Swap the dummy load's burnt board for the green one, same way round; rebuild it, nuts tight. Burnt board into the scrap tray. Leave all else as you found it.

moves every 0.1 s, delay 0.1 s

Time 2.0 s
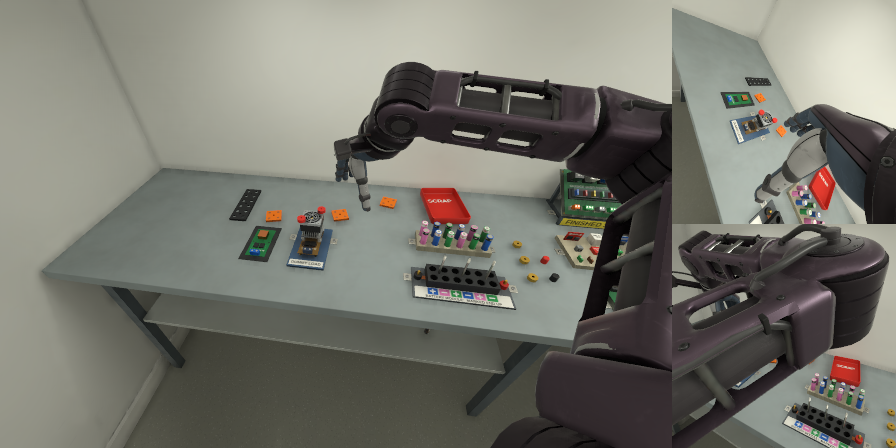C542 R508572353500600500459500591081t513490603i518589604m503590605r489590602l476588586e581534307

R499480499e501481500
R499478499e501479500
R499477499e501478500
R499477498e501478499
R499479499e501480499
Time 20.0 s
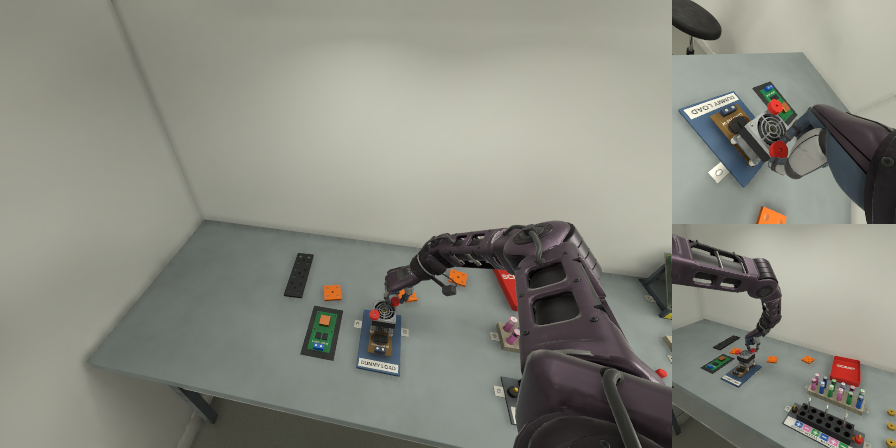C542 R540663357501600501401501485010t512523604i513555606m506537555r491535549l482534545e570575314

R499499498500516500500t499494500i500503500
R501498498500546500500t500494500i500506500m500500502r500500502l500500501
R501498497500555501500t500497500m500500505l500499503
R499498498500557501500t501499500m500500505r499501504
R497498499500558500500m500500505r499500503l500499503
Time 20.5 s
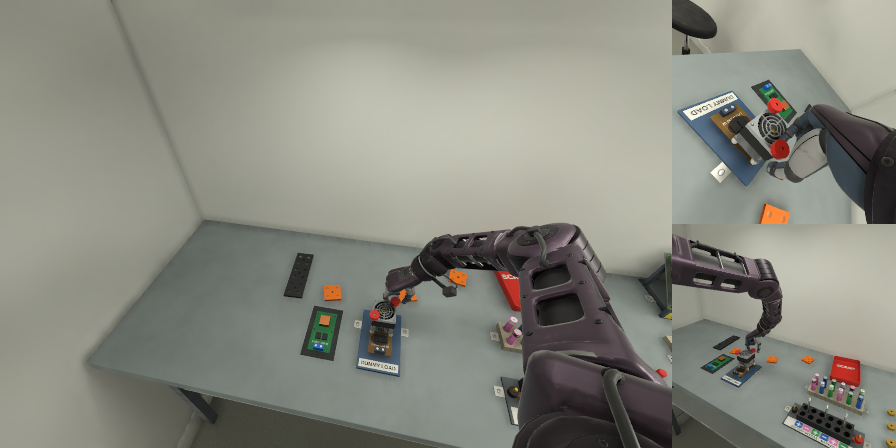C542 R540664357501600500400501510019t512517604i513561605m506537557r492534550l482534546e576573312

R497498499500557501500r500500503l500500503
R498498499501556501500m500500502r500500502l500500501e504490499
R500499500501557500500r500500502l501500501e503503497
R502501498500556499500
R502500498499555499500
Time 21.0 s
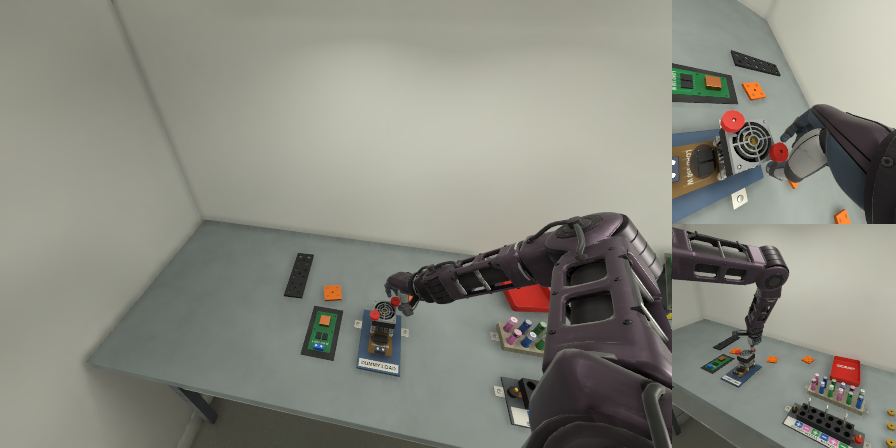C542 R539663357499600500459499591020t513517604i513562605m506536562r492534554l482533549e582567309

R500499499500556499500l500500501
R499500500500556499500
R498500500500556499500e469514515
R498500500500556499500e465511516
R498500500500556499500t500501500e460503518
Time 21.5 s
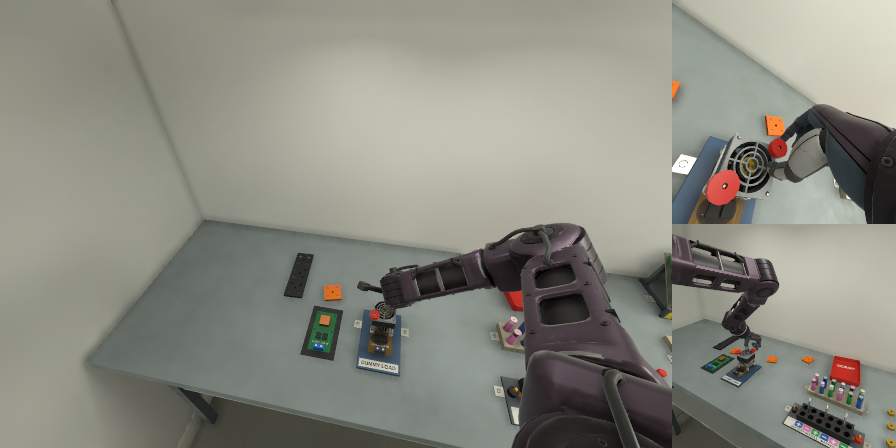C542 R540663356499600499557501582020t513517604i513562605m506536562r492534555l482533550e573574313

R499500500500556499500t500505500i500496500e455496519
R499498501501556499500e453493518
R498498501501542499500t500505500i500496500e465495511
R498498501501520499500t500504500i500496500
Rt500504500i500496500
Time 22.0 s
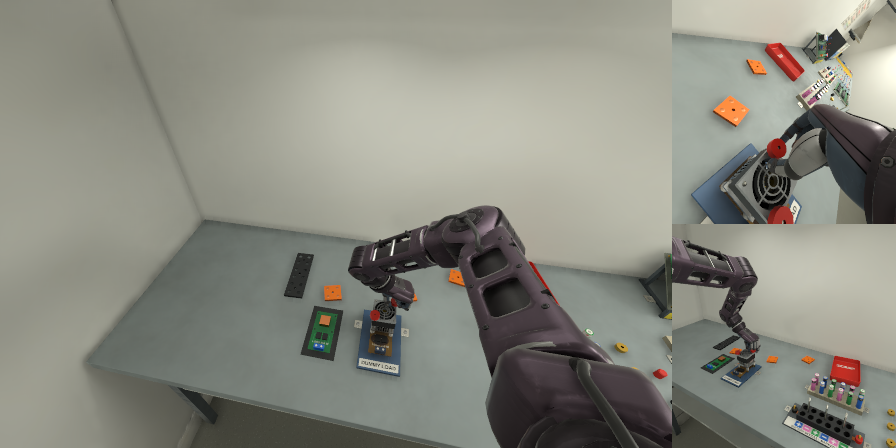C542 R540663355500600499600500501013t513521604i513558605m506536562r492534555l482533550e552574321

Rt500504500i500496500
Rt500500499i500499500
R499499500500500500500t500505499i500496499l500500499
R499499500500495500500i501497499m500500498r500500498l500500498
R500499500500474500500i501496499m500500497
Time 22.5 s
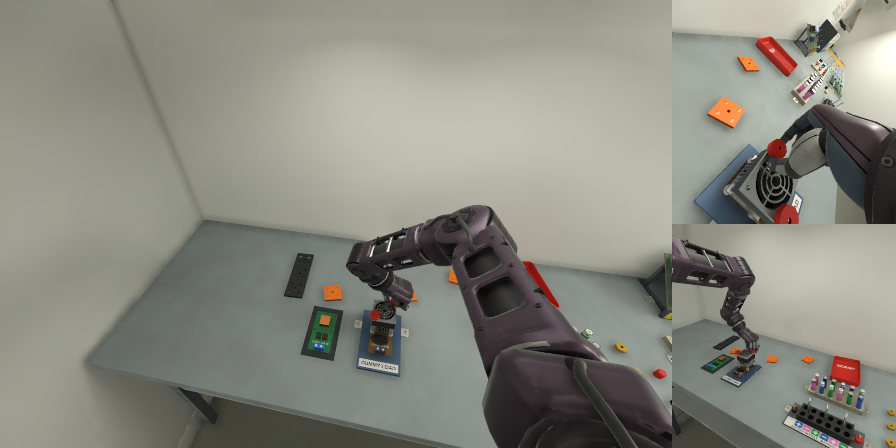C542 R540663356500600500600500497011t512523604i513556605m506536562r492534555l482533550e551574322

R501499500501453500500t501504499r500500498l501500498
R500499499500442501500m500500498r500500498l501501498e537490491
R499500499500441501500t502505499i501495499m500500498r500500498e548501482
R499499500500442501500t501506499i501494499m500500498r500500498l500501498e552507475
R499498501501441500500i501493499m500500498r500501498
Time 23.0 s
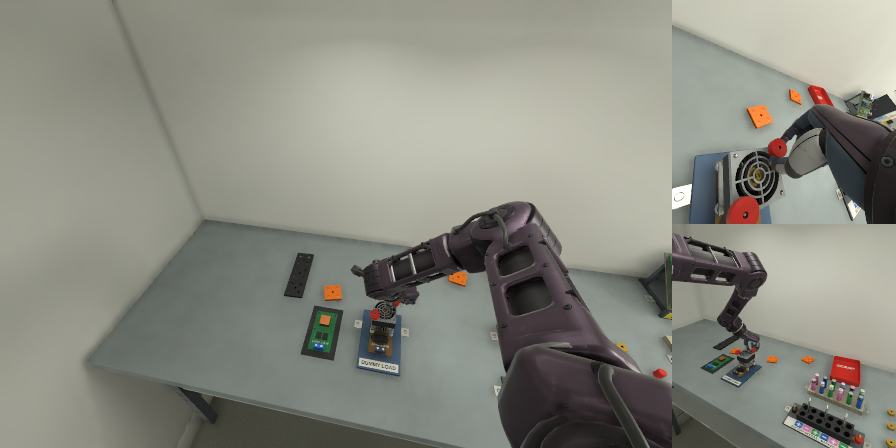C542 R540663356500600499573501569010t513524604i513556605m506537558r492534552l482533547e565571318

R498499500501441500500i501492498m500500498l500500498e538497477
R497499500501442500500r500501498
R497499500501441501500
R497499499500441501500m500501499l500501499
R497499498500442501500
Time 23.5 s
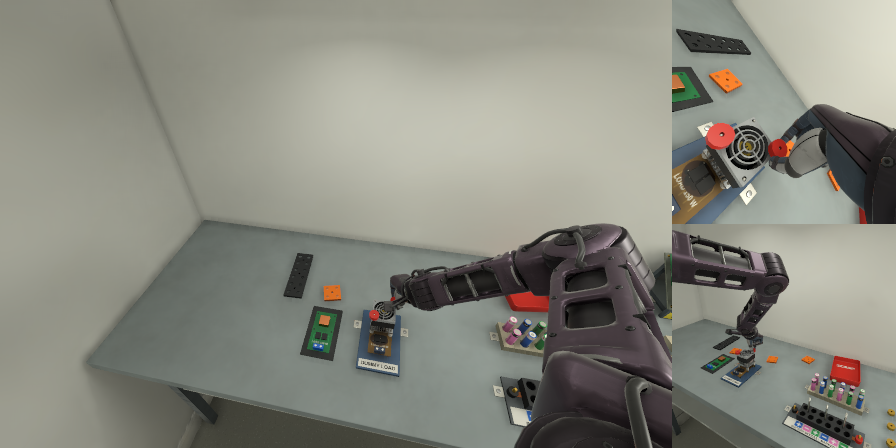C542 R540663357501600500473500596010t512524605i512556605m506537556r492535549l482534545e583570307

R497499498500442501500
R496498498500441500500e484508511
R497498498499440500500t501504499i501495499e479519510
R499500497498442499500t500503499i500499500
R499499496499453500500t500499500i500502500
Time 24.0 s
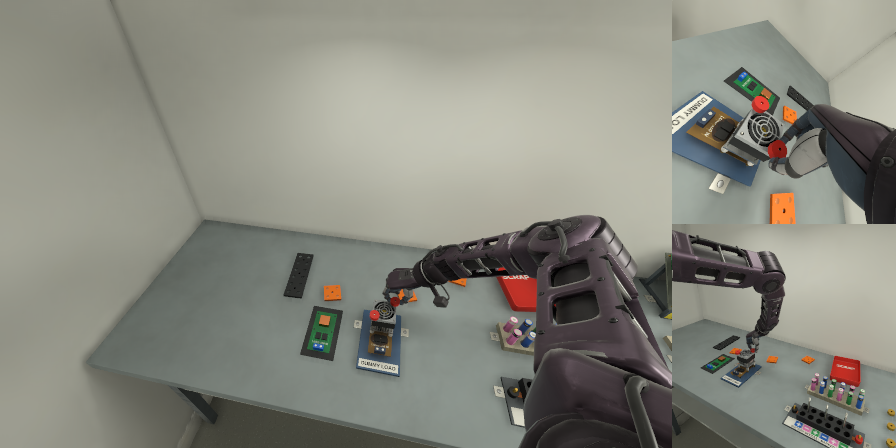C542 R539663357500600501402500521011t512523605i512555605m506538555r492535549l482535544e577570311

R499499496500495500500t500497500i500504500
R499499497500537500500t500496500i500505500
R501498497500556500500i500503500
R500498498500560501500t501497500
R498499499500561501500m500499504r500499502l500499502
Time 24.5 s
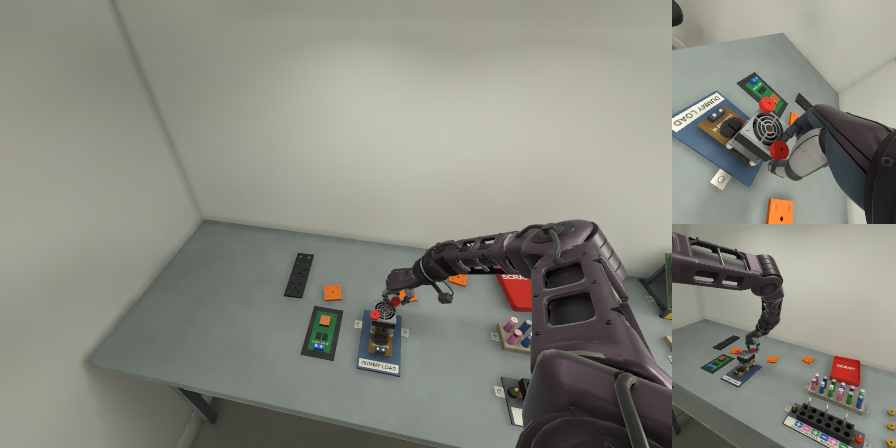C542 R540663356501600500404501529017t511519605i512561605m506538555r492535549l482535544e579570310

R497499500500561501500m500500505r500499504l500499503e507493496
R499499500501560500500i500501500l500499502e507507493
R501500498499559499500m499500504r500500503l500500501
R502500498499559499500l500500501
R500500499500559499500r500500502
